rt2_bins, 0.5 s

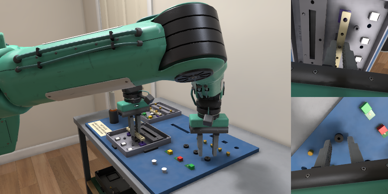R 645 -261 41, -1 0 -100, -84 55 1, 33. L 514 -15 55, 0 0 -100, -100 -3 0, 13. Base. Camera 156 -785 438, 45 85 -28, 87 -48 -5

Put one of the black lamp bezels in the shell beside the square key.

0 128 127 119 126 126 126 180 128 128 123 128 126 130 255 128 128 128
